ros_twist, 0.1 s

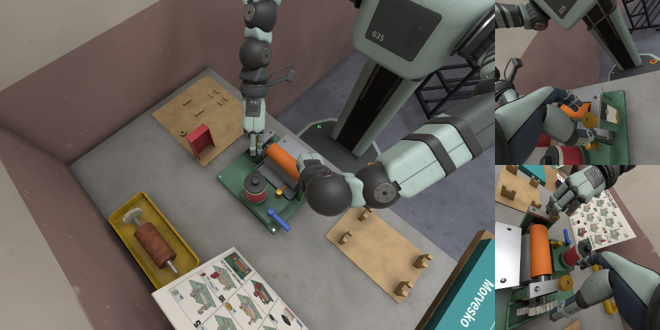R 542 -82 162, 0 0 -100, 76 65 0, 81, tips 13 -9 104, 20 86 105, 5 88 105, -8 34 56. L 538 89 163, 0 -1 -100, 69 72 0, 45, tips 12 -10 104, 20 -68 105, 5 -68 105, -8 -34 55. Base. Camera 779 166 715, -26 -34 -90, -72 69 -5

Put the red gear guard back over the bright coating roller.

right_twist: {linear: {x: 0.068, y: -0.110, z: 0.085}, angular: {x: 0.01, y: -0.04, z: -0.58}}
right_gripper: {position: 0.081}
right_thumb: {thumb_x: 0.000, thumb_y: 0.000, thumb_z: 0.000}
right_index: {index_x: 0.000, index_y: 0.000, index_z: 0.000}
right_middle: {middle_x: 0.000, middle_y: 0.000, middle_z: 0.000}
right_ring: {ring_x: 0.000, ring_y: 0.000, ring_z: 0.000}
left_twist: {linear: {x: -0.015, y: 0.023, z: 0.159}, angular: {x: 0.00, y: 0.00, z: 0.91}}
left_gripper: {position: 0.045}
left_thumb: {thumb_x: 0.000, thumb_y: 0.000, thumb_z: 0.000}
left_index: {index_x: 0.000, index_y: 0.000, index_z: 0.000}
left_middle: {middle_x: 0.000, middle_y: 0.000, middle_z: 0.000}
left_ring: {ring_x: 0.000, ring_y: 0.000, ring_z: 0.000}
cmd_vel: {linear: {x: 0.000, y: 0.000}, angular: {z: 0.00}}
